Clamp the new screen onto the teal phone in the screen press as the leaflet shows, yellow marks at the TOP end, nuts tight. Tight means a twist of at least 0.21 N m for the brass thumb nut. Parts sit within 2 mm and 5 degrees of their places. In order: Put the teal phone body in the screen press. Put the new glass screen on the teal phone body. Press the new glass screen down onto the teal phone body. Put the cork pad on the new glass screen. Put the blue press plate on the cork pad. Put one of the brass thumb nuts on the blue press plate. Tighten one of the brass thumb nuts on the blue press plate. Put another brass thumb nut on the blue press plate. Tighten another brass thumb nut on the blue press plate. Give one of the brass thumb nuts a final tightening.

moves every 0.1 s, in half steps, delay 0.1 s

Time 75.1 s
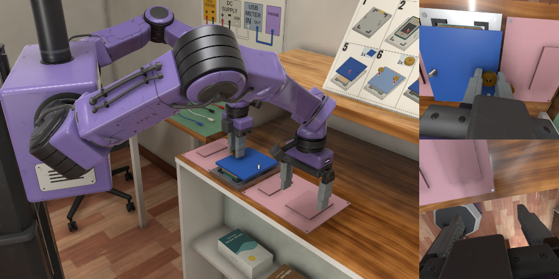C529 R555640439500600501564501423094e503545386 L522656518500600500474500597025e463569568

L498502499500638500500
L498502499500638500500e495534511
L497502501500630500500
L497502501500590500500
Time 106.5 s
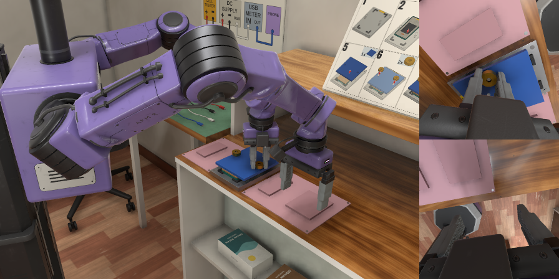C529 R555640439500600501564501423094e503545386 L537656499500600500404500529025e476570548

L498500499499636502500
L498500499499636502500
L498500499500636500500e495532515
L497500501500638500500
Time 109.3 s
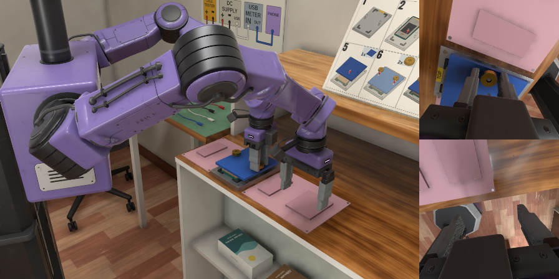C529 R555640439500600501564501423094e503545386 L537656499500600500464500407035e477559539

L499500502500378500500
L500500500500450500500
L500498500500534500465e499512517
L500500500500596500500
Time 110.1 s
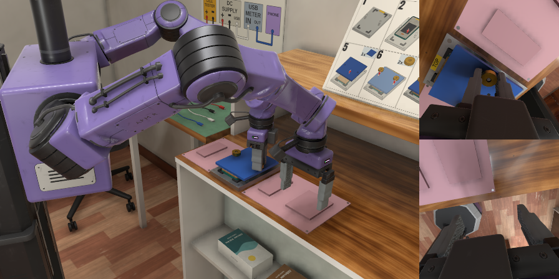C529 R555640439500600501564501423094e503545386 L537656499500600500435500424027e477561541

L500500500500622500500
L500500500500622500500
L500500500500622500500e498534523
L500500500500622500500
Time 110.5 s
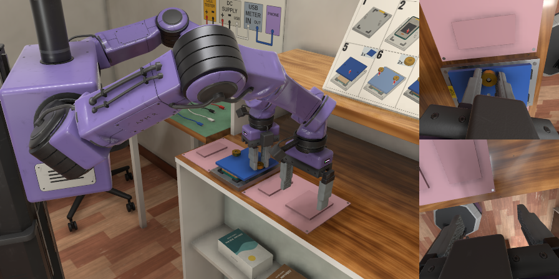C529 R555640439500600501564501423094e503545386 L537656499500600500402500479027e476567546

L499500502499622502500
L499500502499622502500e499534517
L499500502500622500500
L499500502500622500500
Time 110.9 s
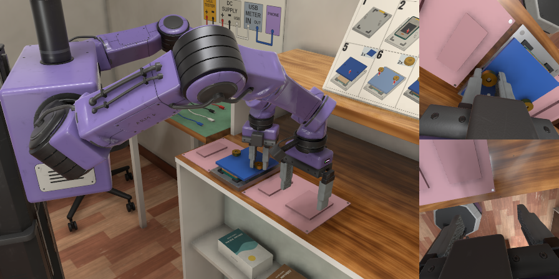C529 R555640439500600501564501423094e503545386 L537656499500600500414500551027e476573549

L498500499500622500500e496530514
L498500499500622500500
L498500499500616500500e498534510
L497500501500584500500
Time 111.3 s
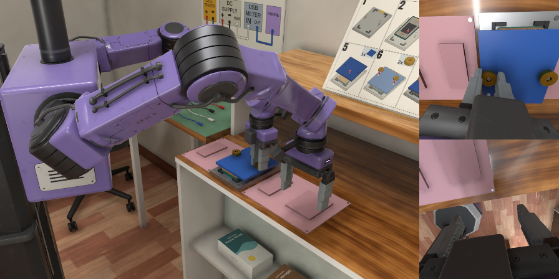C529 R555640439500600501564501423094e503545386 L538656499500600500477500597025e476578551

L497500501500546500500
hold
hold
hold
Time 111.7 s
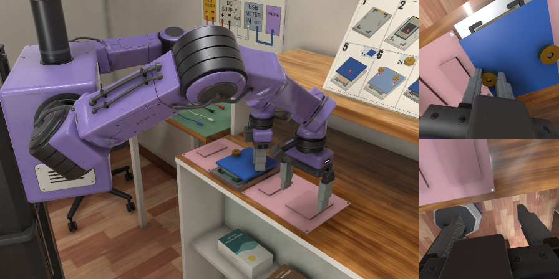C529 R555640439500600501564501423094e503545386 L537656499500600500496500600026e476579551

L499500502500546500500
L499500502500590500500
Re501500498 L499500502500622500500e497528507
L499500502500622500500
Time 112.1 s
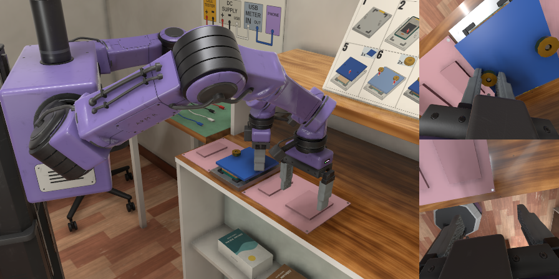C529 R555640439500600501564501423094e503545386 L537656499500600500536500593027e475581552

L500500500500586500500
L500500500500546500500
hold
hold
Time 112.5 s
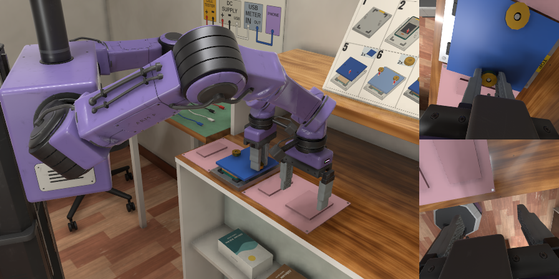C529 R555640439500600501564501423094e503545386 L537656499500600500567500574026e475584553

hold
L500500500500504500514
hold
hold
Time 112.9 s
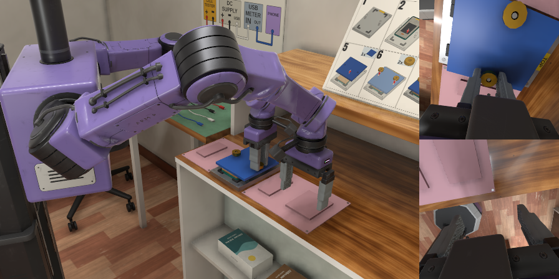C529 R555640439500600501564501423094e503545386 L537656499500600500568500573040e475584553

hold
L500498500500496500500
L500494500500476500500
L500486500500450500500e499488502
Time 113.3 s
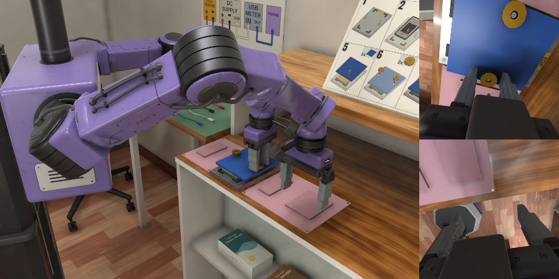C529 R555640439500600501564501423094e503545386 L537656499500600500565500576040e475583552

L497478501500416500500e500476500
L496474505500390500500e496466505
L487478514500372500500e490456513
L478486525500366500500e484454521
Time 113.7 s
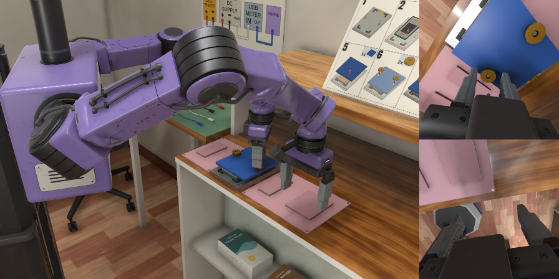C529 R555640439500600501564501423094e503545386 L537652500500600500511500599040e475578553

L468492536500366500500e478456530
L466496542500366500500e475458531
L463498543500366500500e473458530
L463500543499366502500e473456525
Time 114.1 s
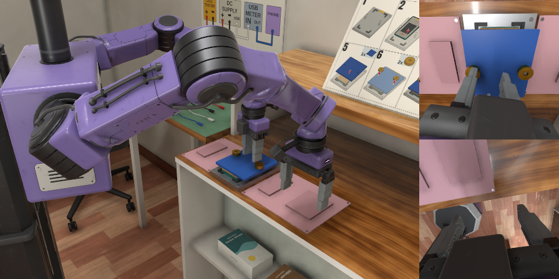C529 R555640439500600501564501423094e503545386 L530651508501600500428500569040e470570559

L461500542499366502500e471456524
L463500543499366502500e470458522
L464500541500366500500e472460518
L468504536500366500500e475460511
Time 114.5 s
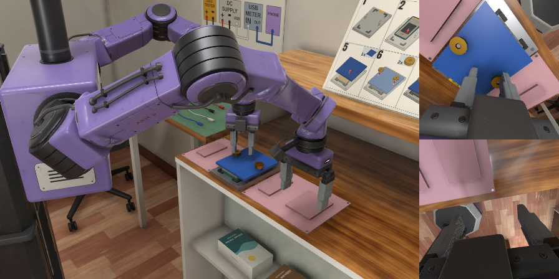C529 R555640439500600501564501423094e503545386 L525651514501600500400501505040e465563563

L478512525499366502500e488464497
L488522512499370502500e502470481
L497524503499388502500e511480476
L499520502502412501500
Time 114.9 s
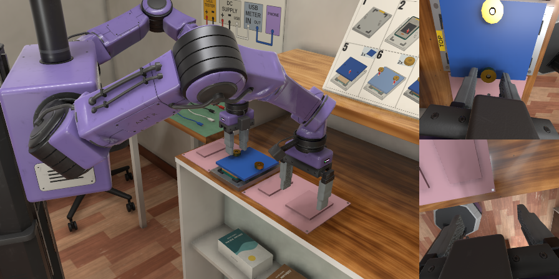C529 R555640439500600501564501423094e503545386 L522655517500600500431500428040e464557561

L500512500502446501500
L500506500500482500460
L498502499500536500500
L498500499500584500500e494528524
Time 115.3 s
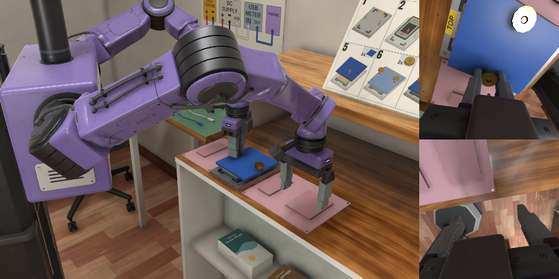C529 R555640439500600501564501423094e503545386 L522656518500600500439500421026e465556560

L498500499500616500500
L499500497500628500500
L499500497500630500500e493538525
L499500497500630500500
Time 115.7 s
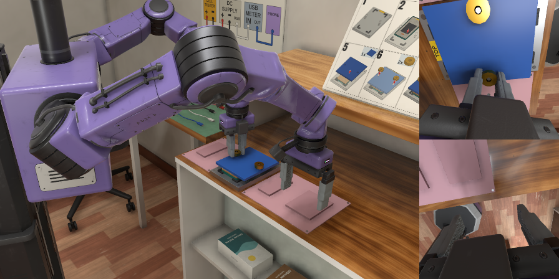C529 R555640439500600501564501423094e503545386 L522656518500600500400500491025e464562564

L499500497499630502500
L498500499499630502500e494536519
L498500499499630502500
L498500499500630500500
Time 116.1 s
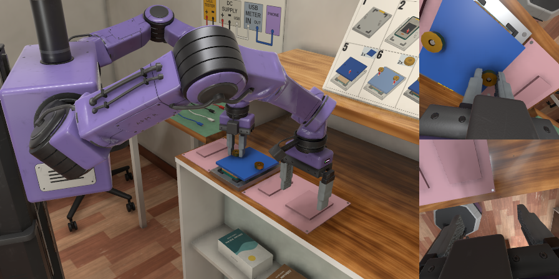C529 R555640439500600501564501423094e503545386 L522656518500600500423500564025e463568567

L498500499500630500500e493536516
L498500499500628500500
L498500499499628502500
L498500499499628502500e496532509
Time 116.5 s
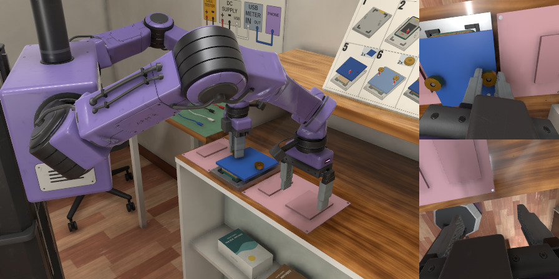C529 R555640439500600501564501423094e503545386 L522656518500600500480500598025e462573569

L498500499499630502500
L498500499500630500500
L498500499500630500500e494530508
L498500499500622500500
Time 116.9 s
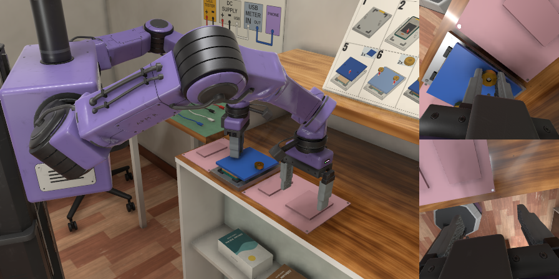C529 R555640439500600501564501423094e503545386 L522656517500600500563500578025e462578571

L497500501500586500500
hold
L497500501500514500500
hold
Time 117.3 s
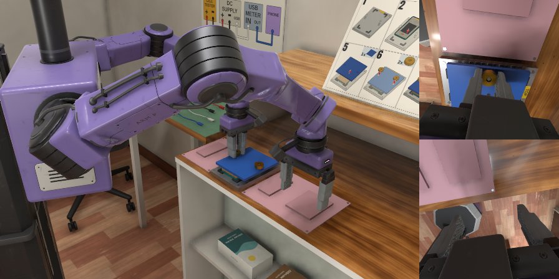C529 R555640439500600501564501423094e503545386 L522656517500600500582500558025e461581571

hold
L497500501500456500510
L497500501500408500500e501482498
L498500499500372500500
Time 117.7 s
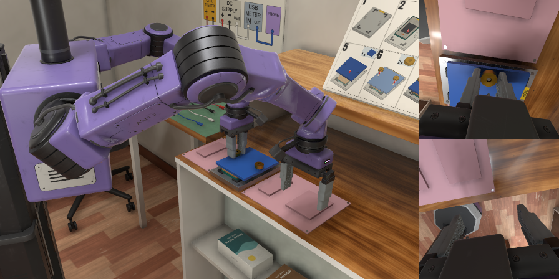C529 R555640439500600501564501423094e503545386 L522656518500600500559500580035e461579571

L500500500500364500500
L501500498500364500500e506474492
L500500500500362500500
L500498500500362500500
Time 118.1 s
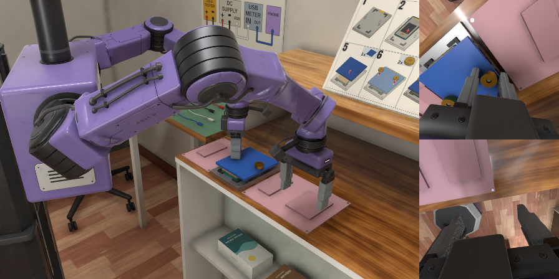C529 R555640439500600501564501423094e503545386 L522656517500600500480500598035e462574570

L499498502500362500500e505470489
L500498500500364500500
L500500500500364500500e502472490
L500500500500364500500
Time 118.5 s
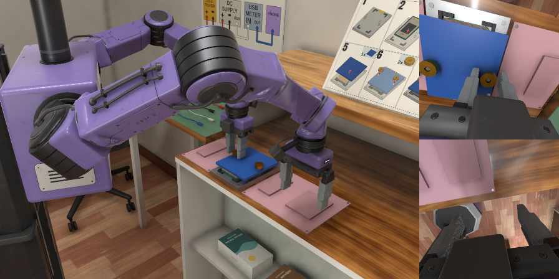C529 R555640439500600501564501423094e503545386 L522656517500600500420500560035e463569568

L500500500500364500500e505468485
L500500500500364500500
L500500500500362500500e508466477
L500498500500362500500
